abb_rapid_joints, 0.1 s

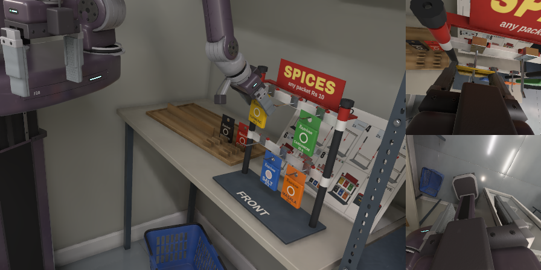R joints 0 -1 -5 139 1 46 0, 299 -186 418, 0 1 -100, 0 -100 -1, 94. L joints 8 38 10 117 69 -37 -21, 478 371 276, 34 61 -72, 87 -50 -1, 77. Torso joints 861. Base. Camera 767 -573 601, -40 82 -41, 88 47 10
T_ROB_R: MoveAbsJ [-0.2,-0.9,-4.9,139.5,0.6,45.9,-0.2], vmax, fine, tool0;
T_ROB_R: g_MoveTo 94.0;
T_ROB_L: MoveAbsJ [7.7,37.9,10.3,116.5,68.8,-36.6,-21.4], vmax, fine, tool0;
T_ROB_L: g_MoveTo 76.8;
Set_torso [860.7];
Set_base [0.0,0.0,0.0];

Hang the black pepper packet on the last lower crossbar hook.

T_ROB_R: MoveAbsJ [-0.2,-0.8,-4.9,139.4,0.6,45.9,-0.2], vmax, fine, tool0;
T_ROB_L: MoveAbsJ [7.7,38.0,10.2,116.5,68.9,-36.6,-21.5], vmax, fine, tool0;
Set_base [-0.2,0.0,0.0];
